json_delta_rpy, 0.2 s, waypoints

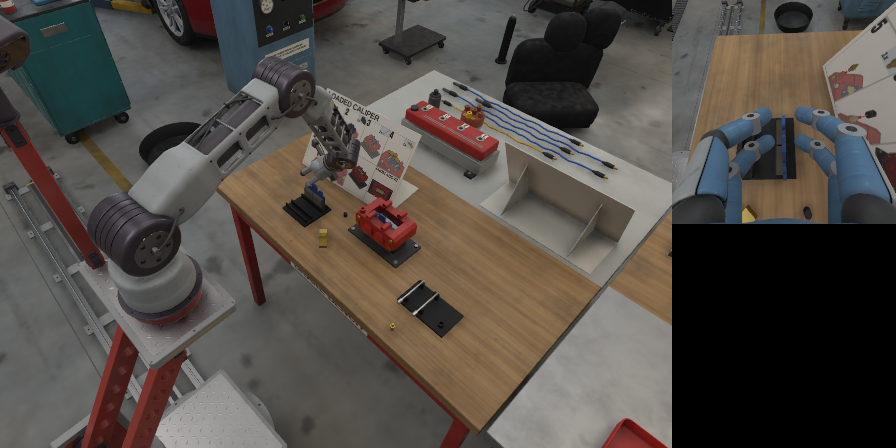R 731 218 130, 2 65 -76, 100 -4 -1, 25, tips 18 -20 147, 18 20 147, -18 20 147, -18 -20 147. Base. Camera -18 -668 1149, 47 48 -74, 71 -70 -1

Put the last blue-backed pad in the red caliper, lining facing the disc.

{"arm": {"position": {"x": -0.5, "y": -0.6, "z": -23.2}, "rotation": {"roll": -0.3, "pitch": 0.3, "yaw": 0.0}, "middle": {"middle_x": 0.0, "middle_y": 0.2, "middle_z": 0.0}, "ring": {"ring_x": 0.0, "ring_y": 0.8, "ring_z": 0.0}}}
